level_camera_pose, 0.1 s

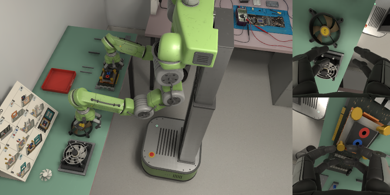R -212 1253 1117, -1 100 7, -97 1 -24, 23, tips 18 -19 131, 18 20 131, -18 13 130, -18 -14 130. L -301 1180 659, 0 100 0, 100 0 6, 61, tips 18 38 141, 18 -38 140, -18 -39 140, -18 39 140. Base. Camera 1295, 0 82 58, 100 0 0
R447813529499600507403501476023t500500500i500500500m500500500r500500500 L425795415500600500600500506061t500500500i500500500m500500500r500500500 B500500500

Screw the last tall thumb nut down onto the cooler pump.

R445813528496600506426501433020t500501500i500499500m500503500r500497500
